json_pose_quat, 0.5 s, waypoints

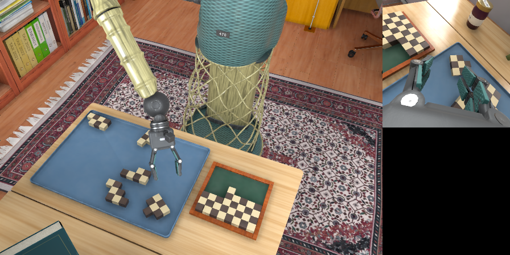R 853 30 106, 55 39 -74, 58 -81 1, 67. Camera 1443 337 1057, -63 -24 -74, -37 93 2
{"arm": {"position": [0.853, 0.030, 0.106], "rotation": [0.107, -0.889, -0.285, -0.343], "gripper": 0.067}}

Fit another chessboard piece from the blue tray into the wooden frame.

{"arm": {"position": [0.845, -0.062, 0.095], "rotation": [0.010, -0.930, -0.036, -0.365]}}
